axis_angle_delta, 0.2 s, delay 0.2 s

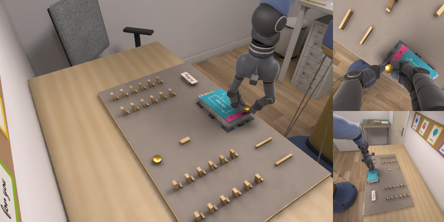R 678 -54 73, 1 0 -100, 57 -82 1, 13, tips 0 -20 177, 15 14 178, -15 17 178. Base. Camera 1160 327 571, -35 -66 -67, -87 50 -3

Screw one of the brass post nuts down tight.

position: 0.2 0.0 0.0; rotation: 0.02 0.00 -1.00 46.6; gripper: 0.0; thumb: 0.0 1.2 -0.5; index: 0.0 -0.8 -0.3; middle: 0.0 -0.9 -0.3
base: 0.0 0.0 0.0
